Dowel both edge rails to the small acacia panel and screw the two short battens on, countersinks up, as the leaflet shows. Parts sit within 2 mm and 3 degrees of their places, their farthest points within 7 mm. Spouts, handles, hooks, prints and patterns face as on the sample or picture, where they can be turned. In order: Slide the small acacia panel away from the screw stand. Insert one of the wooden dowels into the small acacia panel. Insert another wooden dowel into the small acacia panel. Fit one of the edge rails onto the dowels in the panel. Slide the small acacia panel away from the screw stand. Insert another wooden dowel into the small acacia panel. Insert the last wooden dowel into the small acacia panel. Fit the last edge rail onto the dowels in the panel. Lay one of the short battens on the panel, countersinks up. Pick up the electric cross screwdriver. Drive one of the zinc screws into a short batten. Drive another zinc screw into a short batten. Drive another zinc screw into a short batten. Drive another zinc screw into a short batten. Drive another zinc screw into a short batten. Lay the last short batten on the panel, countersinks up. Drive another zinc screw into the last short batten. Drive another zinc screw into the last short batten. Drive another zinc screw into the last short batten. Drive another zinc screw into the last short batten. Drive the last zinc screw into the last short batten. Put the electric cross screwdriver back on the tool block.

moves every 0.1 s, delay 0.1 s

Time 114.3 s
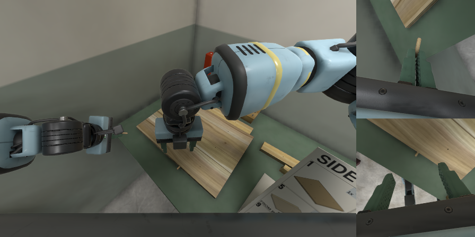C550 R502595300500600499600500503070e577526300 L446606323515580557498558419004e366545264 E500550

R525515541500516500500 L514503496491488490500
R525517541500517500500 L514505495491487490500
R524514541501517500500 L514503496491487491500
R524514540501517500500 L515503496491487491500
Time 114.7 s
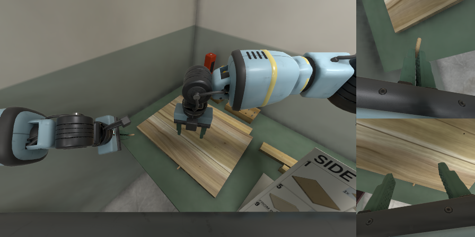C550 R514603319500600499598500478070e586531299 L452609321517585549522545414004e370547270 E500550

R525515540500517500500 L515503496491487491500
R525515541500516500500 L514503496491487492500
R525515541501516500500 L514503496490487492500
R525515541501516499500e498508502 L514503496490486493500
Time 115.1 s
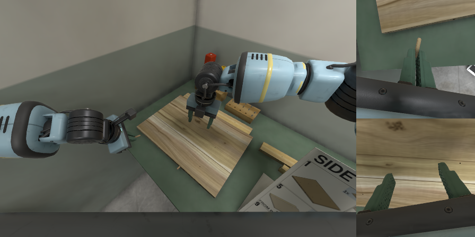C550 R525610336500600499589500454070e589537299 L458610319520589540544528415004e374549275 E500550

R524516539500516499500e494509503 L515503496490486493500e511503513
R520517534500514500500 L515503495490486493500
R516519528501511500500 L514503496491486494500
R509524515501507500500 L512510496492488495500
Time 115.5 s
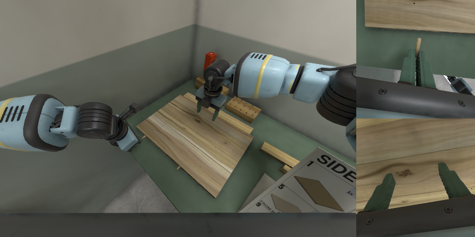C550 R535616352500600499576499435070e587540299 L465610317522593530564510424004e378549279 E500550

R503523505 L510515497493490495500
R500518501 L506522498496494497500
R499511500 L502526499
R499508500 L500518500500500500500
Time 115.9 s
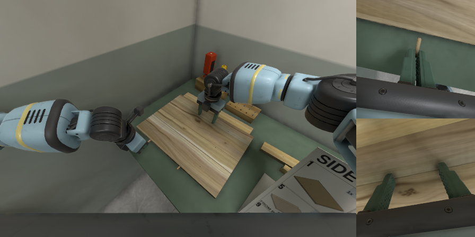C550 R536625355500600500573500432070e585546300 L468618316523594525573500432004e382554282 E500550

R500507500
R500506500
hold
hold
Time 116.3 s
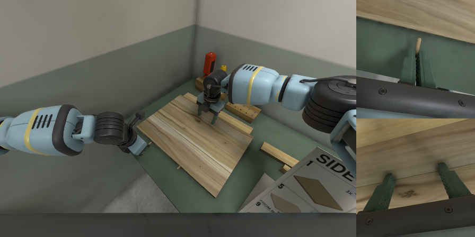C550 R536626355501600500573499432070e584547300 L469621316523594525573500432004e382556282 E500550

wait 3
L500500502
hold
L501500501
hold
R500507500 L501501500
R500509500 L507506496
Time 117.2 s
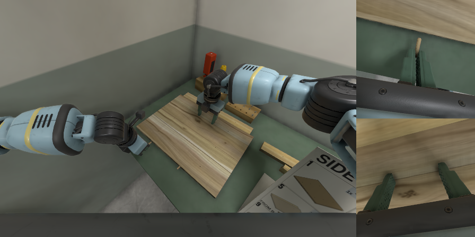C550 R536626355501600500573499432070e584547300 L469621316523594525573500432004e382556282 E500550

R500512500 L514512492e510506508
R500513500 L517514491500499500500
L515513493
L511508498
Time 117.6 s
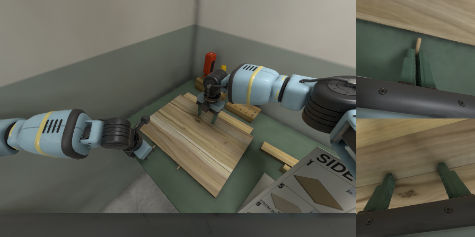C550 R536625355501600500573499432070e584547301 L473625313523594526574500432004e386559285 E500550

L506503503
L504501506
L504500506
L503500504
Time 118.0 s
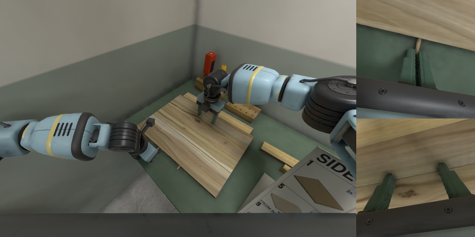C550 R536625355501600500573499432070e584547300 L477627313523594526574500433004e389561287 E500550

hold
hold
hold
L504501504
L507501507
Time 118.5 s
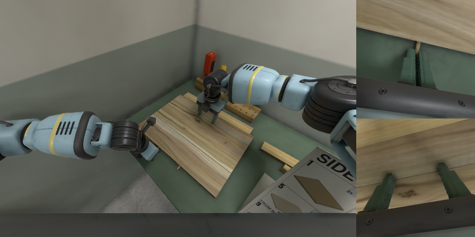C550 R536625355501600500573499432070e584547300 L477627314523594526574501433004e390561287 E500550

L508500509
L509500510
L510500511
L511500512500500499500
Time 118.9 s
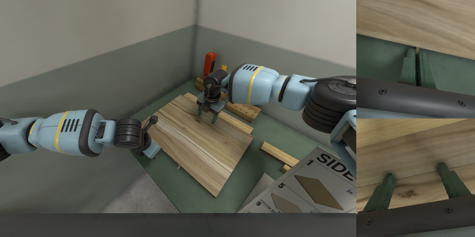C550 R537625355501600500573499432070e585547301 L479627316523594525574500433004e392561289 E500550

hold
L508500508
hold
hold
hold
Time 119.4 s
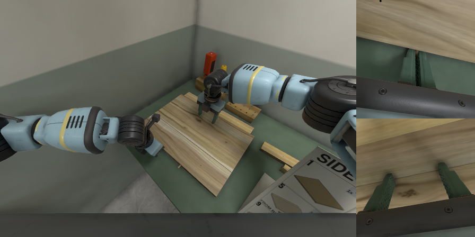C550 R537625356501600501573499432070e585547301 L480627317522595524574500433004e394561290 E500550

L504500504
L501500501501500498514
L501500501
hold
hold
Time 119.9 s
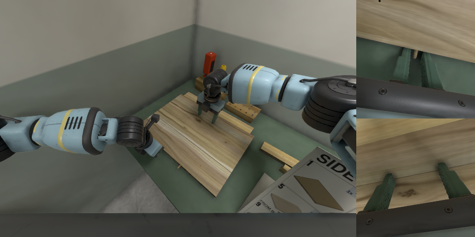C550 R536625355501600500574499432070e584547300 L480627317523594525574500433018e393561289 E500550

hold
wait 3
L500501501
hold
hold
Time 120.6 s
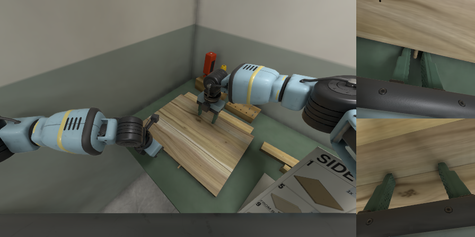C550 R537625355501600500574499432070e584547300 L480627317523594525574500433018e392561289 E500550

R498501498 L497485498
R498490497 L497469497e495481501
R500479497500502501500 L508462504e506477508
R503475496500505501493 L520465511e518481514
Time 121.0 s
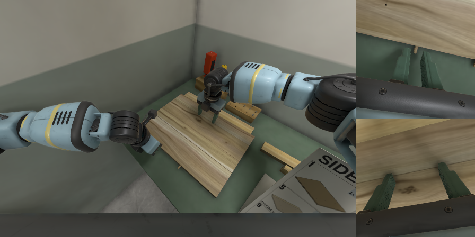C550 R536622354501600500573500432070e585546299 L480618316523594525574500433018e391557288 E500550

R507485493500510500500 L524471514
R509496489499516500500 L520478512
R510500487499519500500 L512487507
R510501486500519500500
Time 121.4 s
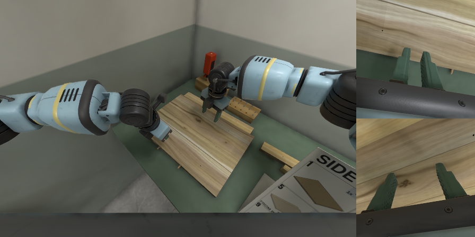C550 R539617351500600499559499420063e590542298 L489606321523594525574500433018e399551294 E500550

R511502486500519500500
R511502486499519500500e516495493
R511502486499519500500e515494493
R511501486499519500500
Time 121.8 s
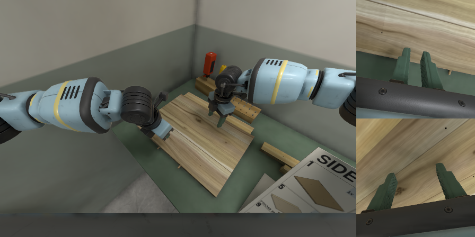C550 R544617344500600499534499406063e597540295 L489606321523594525574500433018e400550294 E500550

R510501487499519500500
R511503486499519500500
R511502486500519500500
R511501487500519500500
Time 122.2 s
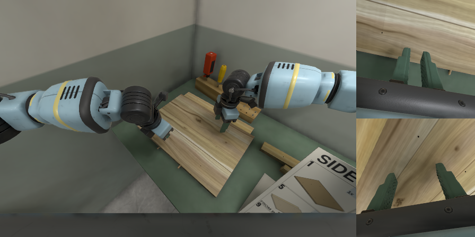C550 R549618338500600498505498400063e603539292 L489606321523594525574500433018e400550294 E500550

R511501487499519500500
R511501486499519500500
R511501486499519500500
R511502487499519500500e511496492
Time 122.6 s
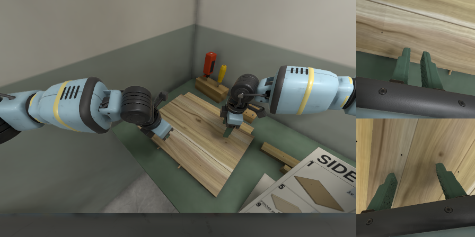C550 R553618332499600498476498403063e610538288 L489606321523594525574500433018e400550294 E500550

R511502487500519500500
R510501486500519500500
R510502486499519500500
R511502486499519500500
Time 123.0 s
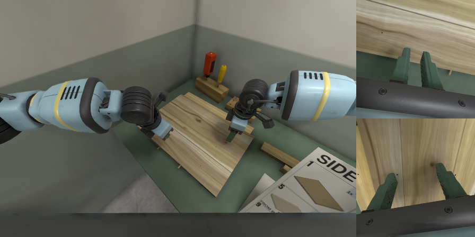C550 R558619326499600498449497414063e615537284 L489606321523594525574500433018e400550294 E500550

R512501487499519500500
R512501488499519500500
R512501488499519500500
R513501489500519500500
